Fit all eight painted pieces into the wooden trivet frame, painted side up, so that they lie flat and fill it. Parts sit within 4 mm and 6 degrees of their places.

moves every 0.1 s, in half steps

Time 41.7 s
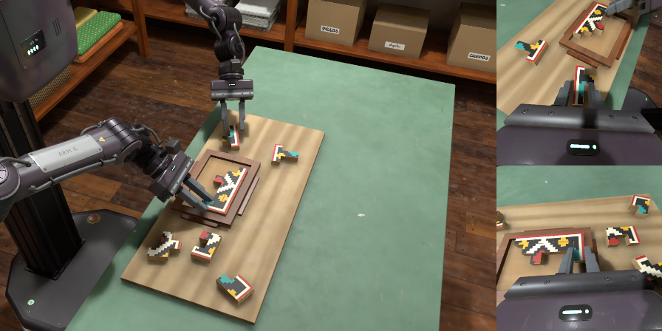C544 R480704424573563475468500405020e401631367 L494705490506569428400500491033e436635590

L499518490
hold
hold
L498496500500500498483
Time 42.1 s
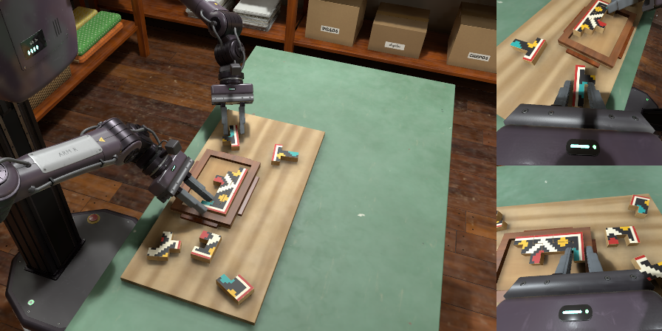C544 R480704424573563475468500405027e401631367 L494706489506569428400500491033e437636589

L498498498
hold
hold
hold
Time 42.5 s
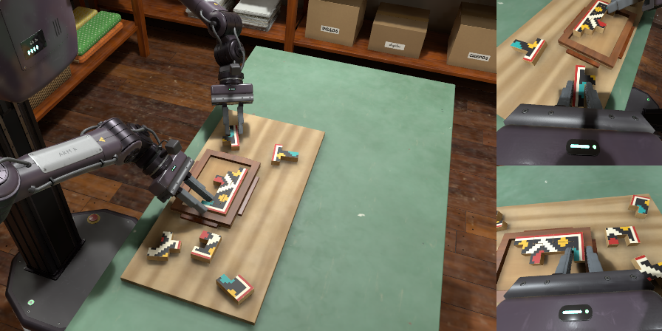C544 R480704424573563475468500405027e401631367 L494706489507569428400500491021e437636589

L498498500
hold
hold
L498498498500500500493
L498498498500500500504
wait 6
R495466497500498498540 L496468499
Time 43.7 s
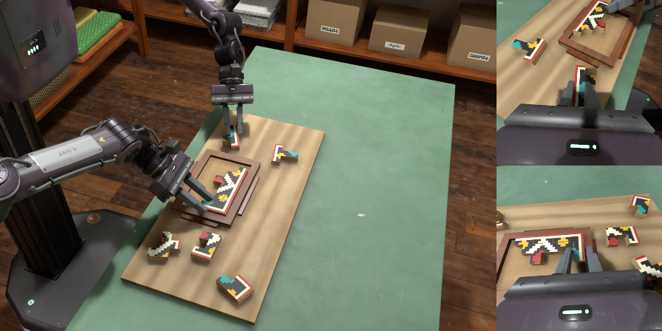C544 R480704424573563475468500405027e401631367 L494706489507569428400500491020e437637589

R494440489500492500540 L497440496500496500500
R502456461500478500540e453452456 L498444484502482500500
R513486435500464500540e439422444 L496464470500468500500
R524498418500454500533 L496476458500460500500
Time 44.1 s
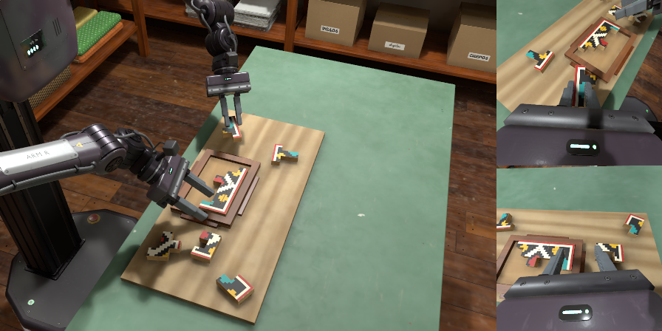C544 R482696415576564490487499401066e392622359 L494696485519569431403500474020e436633591

R528502407502444500500 L499486452500450500500
R529504397502436498500 L498494448500442500500
R526506391500434498500 L498496448500438500500
R524506391500436500500 L497496450500438498500
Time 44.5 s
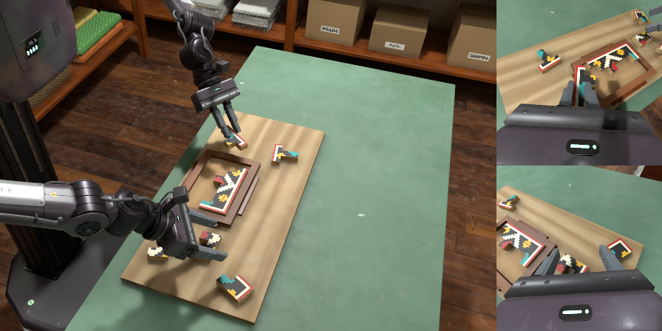C544 R488698392573563526534499406077e377614353 L494694473546569445423500436020e437642586

R524506393500438500500 L497496452500438498500
R518506406500444500500 L497496454500440500500
R512502431500458500500 L496498458500442500500
R506500459500472500500 L493506467500452500500
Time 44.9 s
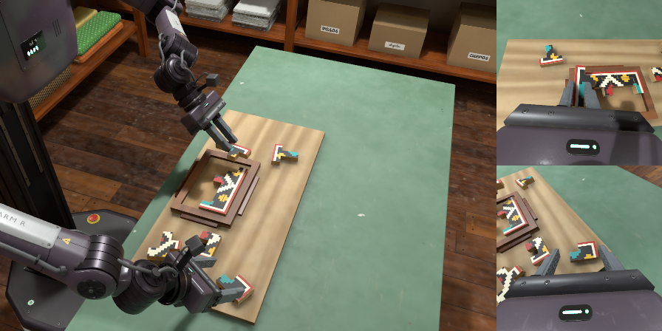C544 R492699374560563549564499423077e384614355 L493694463564569467454499411020e440657569

R501498482500486500500 L493520483502470498500
R499498494500494500500 L497526494502488498500
L501518504500496500500
L499510504
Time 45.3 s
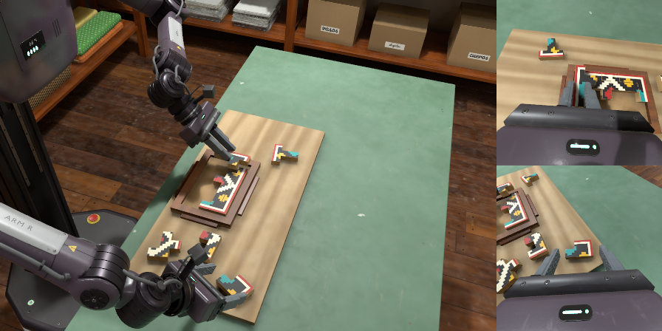C544 R493699371556563553569500428077e387614356 L492698461568569477468500405020e445657563

hold
hold
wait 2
R499496504 L501498504
R499496506 L501500506
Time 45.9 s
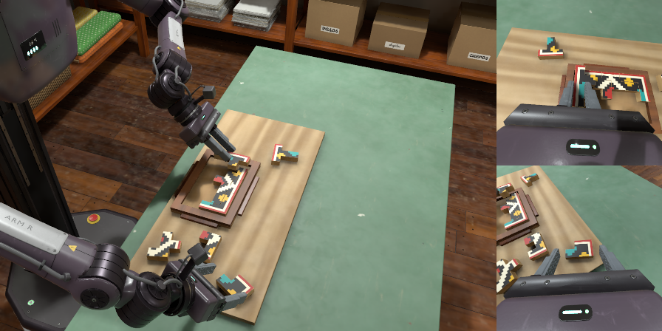C544 R493699371556563553569500428077e387614356 L492699461568569477467500405020e445657563

hold
hold
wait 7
L498500502
L498502502
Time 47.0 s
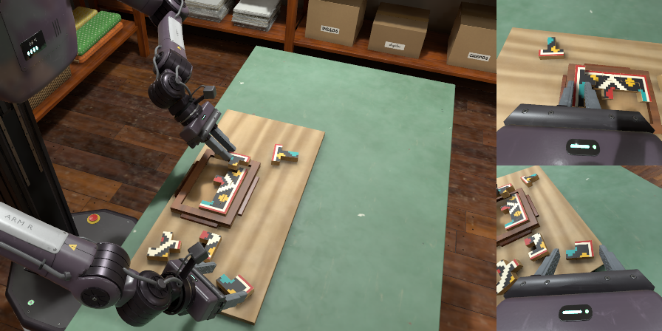C544 R493699372556563553569500428077e387614356 L493699461568569477467500406020e445656563

L498506502
L498508502
L498508502
L498510502
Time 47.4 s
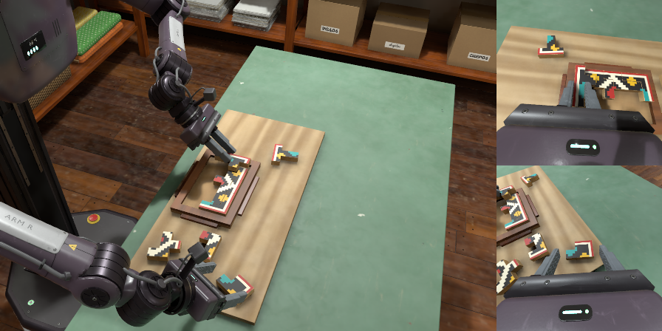C544 R493699372556563553569500428077e387614356 L493701461568569477467500405020e446655563

L498510502
L500508502
L500508502500502500500
L502506502500504500500
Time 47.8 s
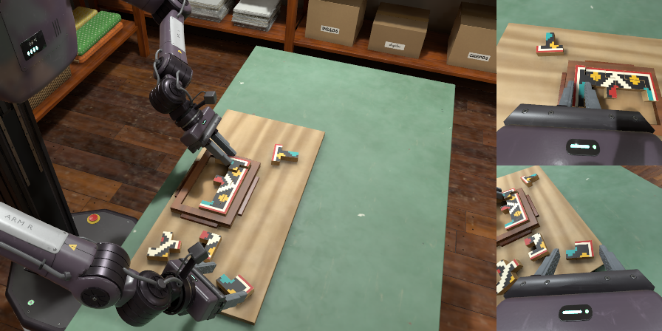C544 R493699372556563553569500428077e387614356 L493703461568569476467500406020e447654563

L500506502
L498506502
hold
hold
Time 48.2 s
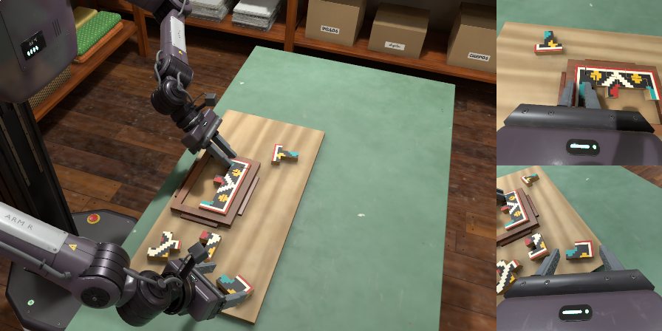C544 R493699372556563553569500428077e387614356 L493704461568569475466500406020e447654564

R501500504 L498498502500500498510
R503512508 L498498502500500498507
R508526513
R510532515
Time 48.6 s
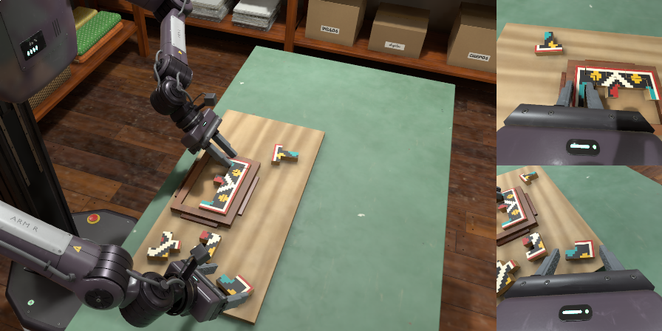C544 R494702373556563553569500428077e389616357 L493704461568569475466501406027e448653564

R510528513
R505516509
hold
hold
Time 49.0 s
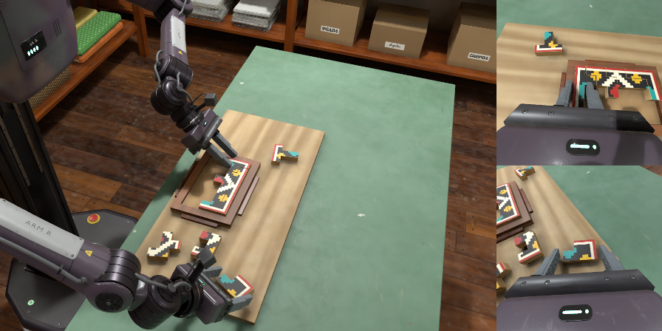C544 R496706375556563553569500428077e392619358 L493704461568569475466500406027e448653564

R498496502500500500482
hold
R500498502
hold
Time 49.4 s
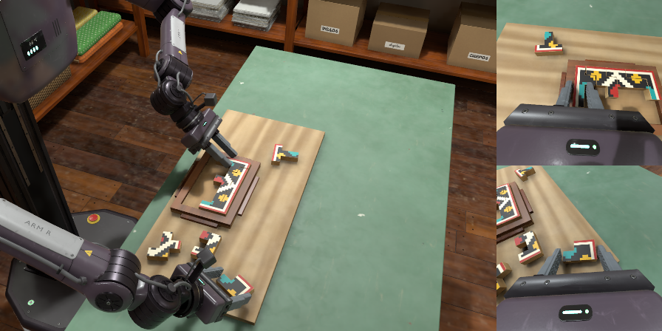C544 R496706375556563554569500428065e392619358 L493704461568569475466501406027e448653564

hold
hold
R496500503500500500493
R496500503500500500504
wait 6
R498466502498502502500 L496472503
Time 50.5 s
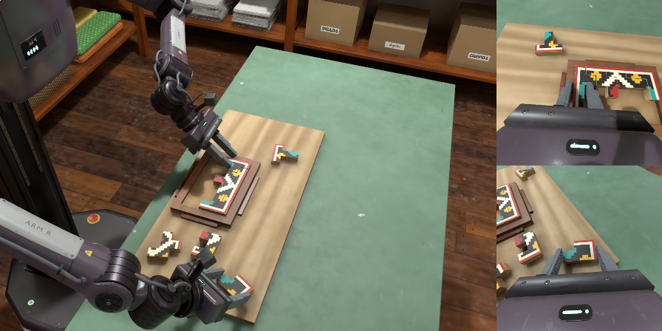C544 R496706375556563553569500428065e392619358 L493704461568569476466501406027e448653564

R496438503498508502500 L503448506498498500540
R497440507500528498500 L534458521498492498540
R491464509500550498500e444484478 L570484534499486494540
R491480509500560500500e447494484 L593502539499482492540
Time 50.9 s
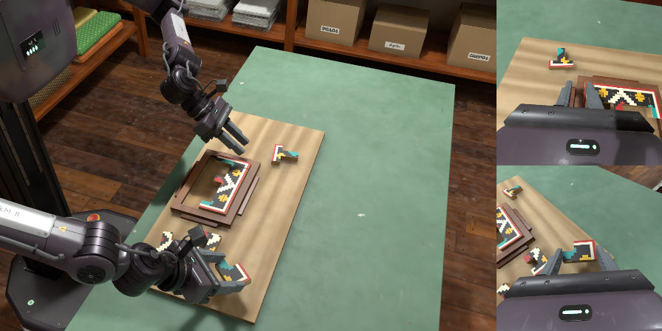C544 R495695376568564536547500412065e382613354 L503697466572567480473500404028e446655565

R493490509502564500500e466500491 L597508538497482492540
R489498508500564500500 L578510533497486494540e511492494
R487498508500564498500 L552506525499490496527
R483498509500564498500 L526502514500494498500
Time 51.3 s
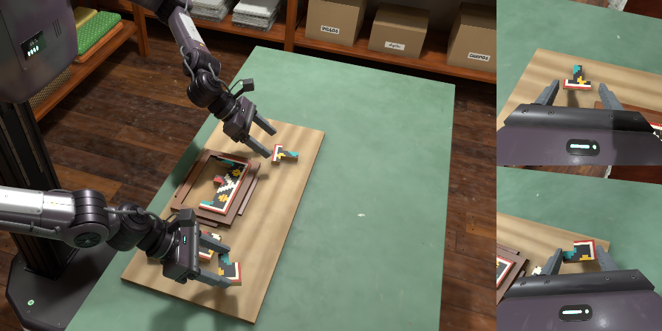C544 R492695377578563501500501400065e376614352 L519699472575564487482500402077e448653564

R482498505498564500500 L513498506
R482502505498564500500e551510515
R483506507498562500500 L498500502500500498500
R485512506498552500500 L498498502
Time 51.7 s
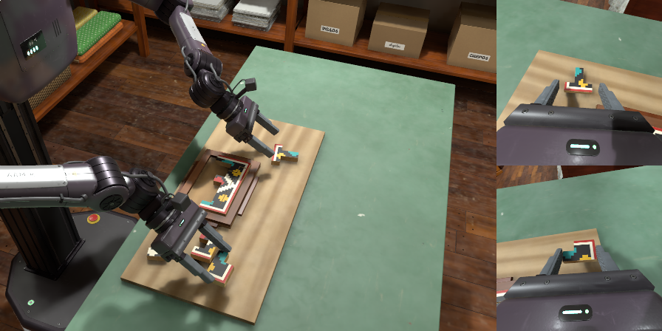C544 R489696379570563466456500410065e384617355 L520699472576563487483500401077e449652564

R486522504500540500500
R490534501500524500500
R494538501
R498526500
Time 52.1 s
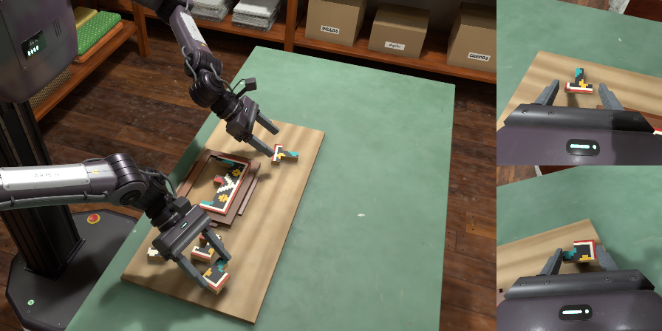C544 R487703379564563455443500418065e391623359 L520699472576563487483500401077e449652564

R500512500
R498504502
hold
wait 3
R498498500
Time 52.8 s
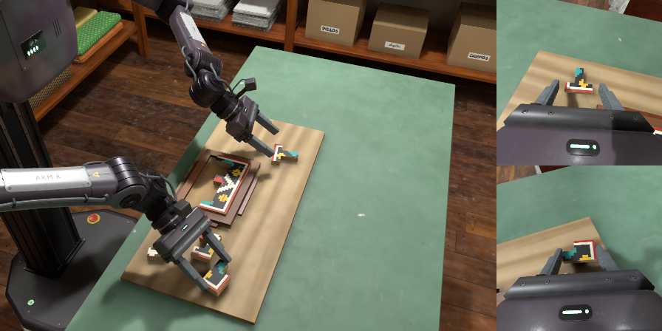C544 R488705379564563456443500418065e391623359 L520699472576563487483500401077e449652564

L498498498
R498498500
hold
R498498500
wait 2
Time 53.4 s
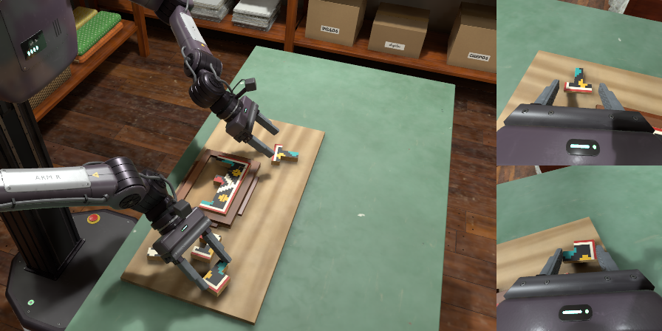C544 R487705379564563456443500418065e391623359 L520699472576563487483500401077e449652564

R498502500
R498504500
R498506500
R496506501500500500510
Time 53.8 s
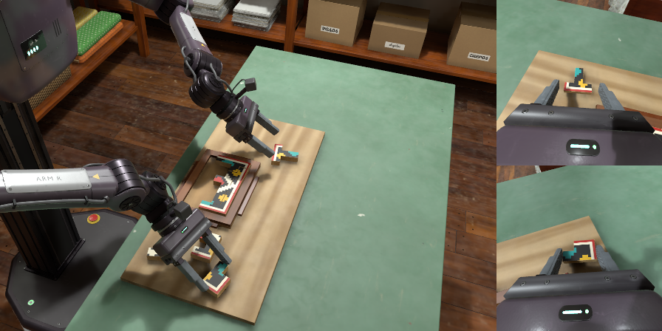C544 R487706379564563456443500418065e391623359 L520699472576563487483500401077e449652564

R496504501500500500506
hold
hold
hold
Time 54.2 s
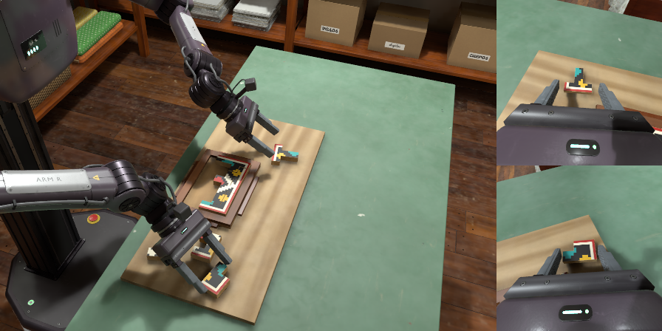C544 R487706379564563456443500418071e391623359 L520699472576563487483500401077e449652564

hold
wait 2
R496468503
R495444505500496500485
R498448502500478500500
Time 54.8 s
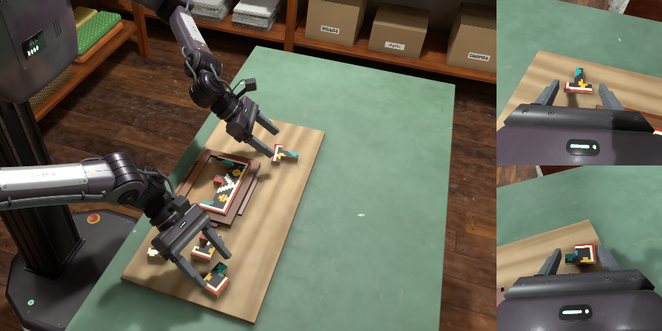C544 R487700379564563457444500417071e389622358 L520699472576563487483500401077e449652564

R500468500500458500500
R502484498500446500500
R504492499500442498500
R504498499500442498500
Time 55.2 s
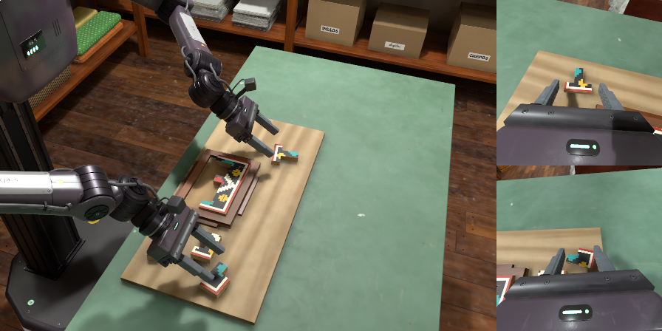C544 R488696379575563482477500403056e377615353 L520699472576563487483500401077e449652564

R504500497500442500500e475486494
R502502498500442500500
R500502500500442500500
R496504501500442500500
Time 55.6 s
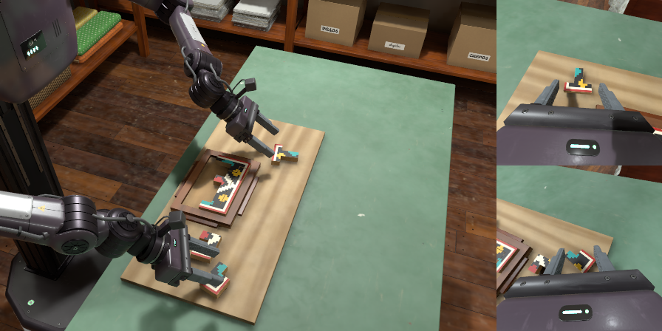C544 R488697378576564516521499402056e373612352 L520699472576563487483500401077e449652564

R496502501502444500500
R496504501500444500500
R494504499500442500500
R494502499500444500500
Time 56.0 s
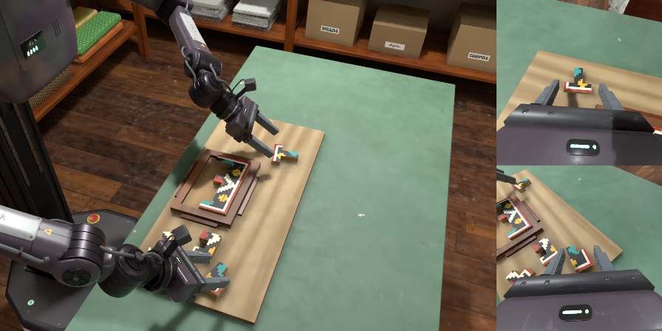C544 R488698377562563546560499420056e378612353 L520699472576563487483500401077e449652564

R494502499500450502500
R494500501500464502500
R496498503500476500500
R494498503500486500500
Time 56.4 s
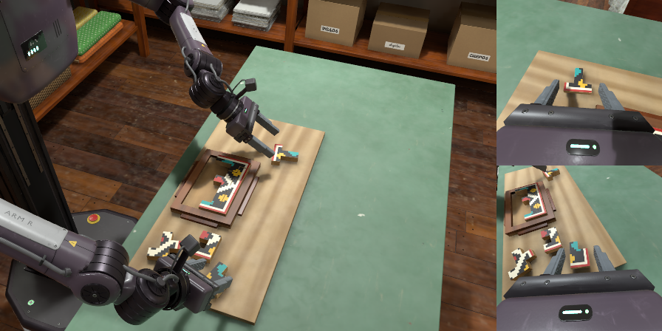C544 R487699377546564562581500441056e388612356 L520699472576563487483500401077e449652564

hold
hold
R498500502500500500500
hold
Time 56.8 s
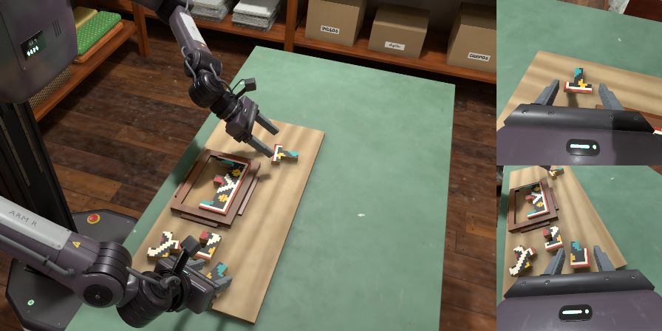C544 R487699377544563563582500443056e389612357 L520699472576563487483500401077e449652564

hold
R503512508
R506526515
R509530517
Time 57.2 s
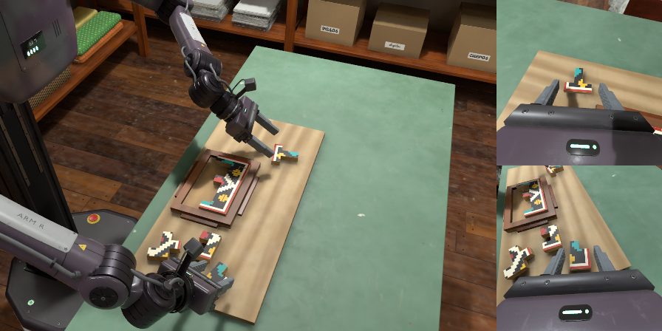C544 R488703379544563564582500443056e391614357 L520699472576563487483500401077e449652564

R508528515
R504516512
R499504506
hold
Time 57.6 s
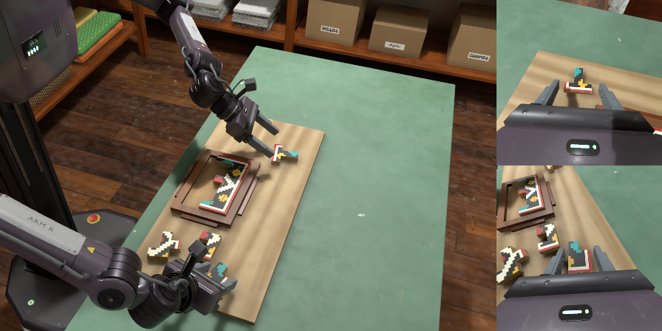C544 R489706380544563563582500443056e393617359 L520699472576563487483500401077e449652564

R496498501500500500482
hold
hold
hold
R498498502
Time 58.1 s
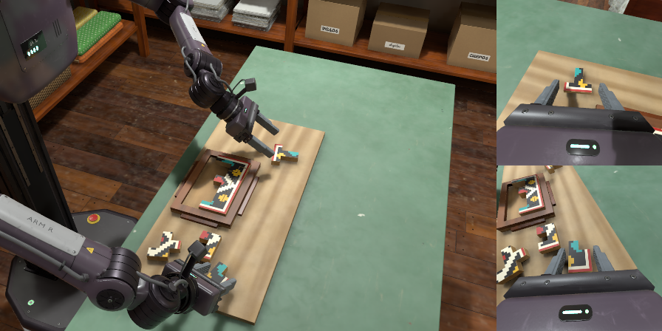C544 R489706380544563564582500443046e393617359 L520699472576563487483500401077e449652564

hold
hold
hold
R498468502500500500493
R497440507500504500504
